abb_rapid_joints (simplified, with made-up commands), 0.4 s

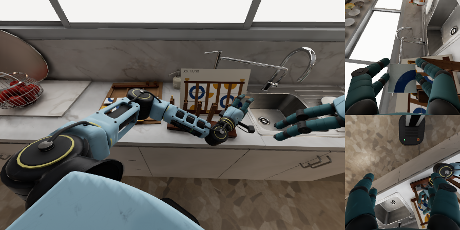R joints -37 135 68 111 -50 94 150, 380 -160 1306, 0 0 -100, 0 100 0, 112, tips 19 -66 131, 19 66 131, -19 66 131, -19 -66 131. L joints 72 21 -100 98 -29 -67 111, 611 -34 1170, 96 -26 6, 4 -10 -99, 51, tips 18 34 131, 19 -34 131, -19 -35 131, -19 35 131. Torso joints 834. Base. Head 32 49. Camera 121 40 1532, 56 35 -75, 52 -85 0
T_ROB_R: MoveAbsJ [-37.2,135.4,68.2,110.5,-50.5,94.5,150.2], v10, fine, tool0;
T_ROB_R: g_MoveTo 111.7;
T_ROB_R: Set_thumb [18.6,-65.9,131.2];
T_ROB_R: Set_index [18.6,65.7,131.2];
T_ROB_R: Set_middle [-18.6,65.7,131.2];
T_ROB_R: Set_ring [-18.6,-65.7,131.2];
T_ROB_L: MoveAbsJ [72.0,21.2,-99.8,98.2,-29.2,-67.3,110.9], v10, fine, tool0;
T_ROB_L: g_MoveTo 51.3;
T_ROB_L: Set_thumb [18.3,33.8,131.2];
T_ROB_L: Set_index [18.6,-33.8,131.1];
T_ROB_L: Set_middle [-18.6,-35.0,131.1];
T_ROB_L: Set_ring [-18.6,35.2,131.1];
Set_torso [834.1];
Set_base [0.0,0.0,0.0];
Set_head [31.5,48.7];

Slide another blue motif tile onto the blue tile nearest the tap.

T_ROB_L: MoveAbsJ [71.8,20.9,-99.4,96.5,-29.3,-66.4,111.3], v20, fine, tool0;
T_ROB_L: g_MoveTo 51.7;
T_ROB_L: Set_thumb [18.3,34.1,131.3];
T_ROB_L: Set_index [18.6,-34.0,131.3];
T_ROB_L: Set_middle [-18.6,-11.0,126.1];
T_ROB_L: Set_ring [-18.6,8.2,125.1];
Set_base [0.0,0.1,0.0];
